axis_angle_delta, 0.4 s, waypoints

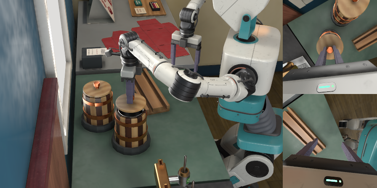R 329 -61 201, -1 0 -100, -99 16 1, 105. L 461 314 236, 0 0 -100, 19 -98 0, 27. Base. Camera 9 1475 1130, 27 -77 -57, -94 -33 0

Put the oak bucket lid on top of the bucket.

left position: 0.0 0.1 -2.0; rotation: 0.54 -0.76 -0.36 0.3; gripper: 1.7
base: 0.0 0.0 0.0
